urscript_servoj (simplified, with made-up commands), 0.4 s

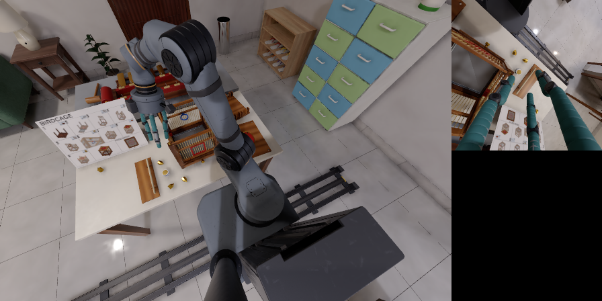R joints -6 -23 20 100 -4 83 -86, 444 246 332, -27 21 -94, -95 9 29, 56. Torso joints 777. Base. Camera 1 142 874, 45 -20 -87, -41 -91 0
servoj([-0.0963, -0.4067, 0.3404, 1.7404, -0.0757, 1.4447, -1.5051])
rq_move(144)
set_torso([0.777])
set_base([0.000, 0.000, 0.0000])

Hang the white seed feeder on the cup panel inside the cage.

servoj([-0.2836, -0.4899, 0.5741, 1.3847, -0.2848, 1.5951, -1.8068])
set_base([0.000, 0.000, -0.0002])
